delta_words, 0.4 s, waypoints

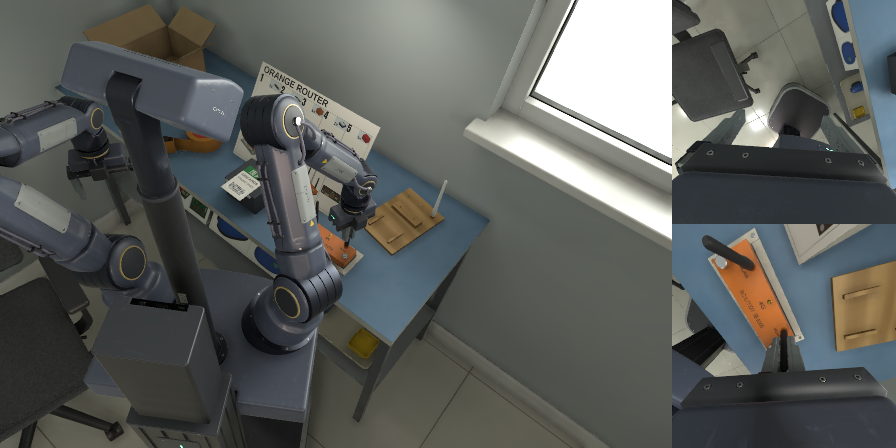R 120 1034 772, 0 100 0, 86 0 51, 9. L -458 906 776, 0 100 0, 95 0 31, 110. Base. Camera 1119, 7 79 61, 100 -8 0

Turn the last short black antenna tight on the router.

R down 2 cw 55 close 2 L right 0 B500500500
